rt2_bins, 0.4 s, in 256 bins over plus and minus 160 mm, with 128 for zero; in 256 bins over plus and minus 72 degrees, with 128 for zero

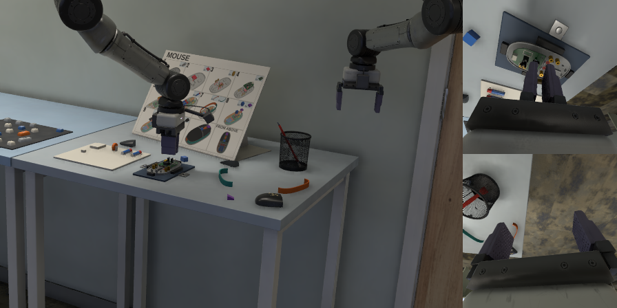R 54 -265 197, 0 0 -100, -43 -90 1, 94. L 168 233 64, 0 0 -100, -84 54 0, 12. Base. Camera -1479 734 542, 89 -37 -27, -36 -93 6

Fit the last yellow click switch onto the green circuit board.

0 128 128 128 128 128 128 0 129 107 114 128 128 107 255 128 128 128
